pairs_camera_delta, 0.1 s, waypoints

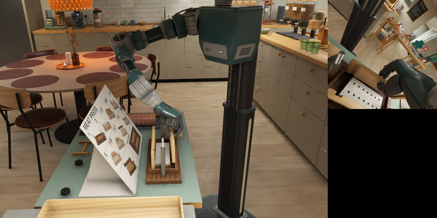R 32 97 1098, 6 96 26, 100 -6 0, 7, tips 15 35 124, 24 57 125, 6 57 125, -10 43 56, -22 42 51. Base. Camera 622, -2 -92 -38

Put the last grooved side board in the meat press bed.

position x=+0 y=+12 z=+2 rotation rx=+2.8 ry=+0.5 rz=-0.1 grip=-7 thumb thumb_x=+1 thumb_y=+13 thumb_z=-4 index index_x=-1 index_y=-6 index_z=-2 middle middle_x=-1 middle_y=-7 middle_z=-4 ring ring_x=+0 ring_y=+0 ring_z=+0 little little_x=+1 little_y=-1 little_z=+0 | base forward=+0 left=+0 turn_left=+0.0
